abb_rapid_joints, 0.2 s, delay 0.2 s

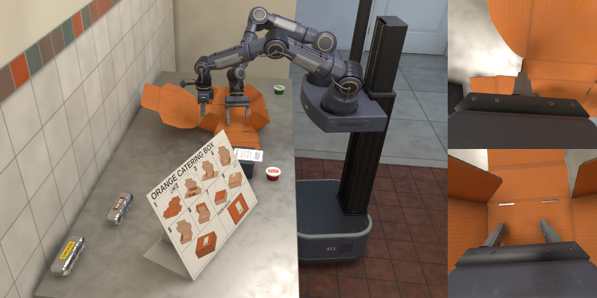R joints 9 70 29 89 -33 28 -59, 493 48 18, -1 54 -84, 100 2 0, 75. L joints -12 68 -7 48 -14 66 14, 655 110 103, 2 0 -100, -2 -100 0, 0. Torso joints 556. Base. Camera 689 1824 1046, -6 -83 -55, -100 6 2
T_ROB_R: MoveAbsJ [8.9,70.0,29.3,89.2,-33.3,27.6,-58.9], vmax, fine, tool0;
T_ROB_R: g_MoveTo 75.5;
T_ROB_L: MoveAbsJ [-11.8,68.5,-7.3,47.6,-14.4,66.4,13.8], vmax, fine, tool0;
T_ROB_L: g_MoveTo 0.0;
Set_torso [556.2];
Set_base [0.0,0.0,0.0];

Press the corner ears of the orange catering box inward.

T_ROB_R: MoveAbsJ [8.7,70.6,28.7,88.8,-33.7,27.4,-59.0], vmax, fine, tool0;
T_ROB_R: g_MoveTo 75.7;
T_ROB_L: MoveAbsJ [-14.4,59.6,-8.2,66.5,-14.9,58.2,17.4], vmax, fine, tool0;
Set_torso [555.2];
Set_base [0.1,0.0,0.0];
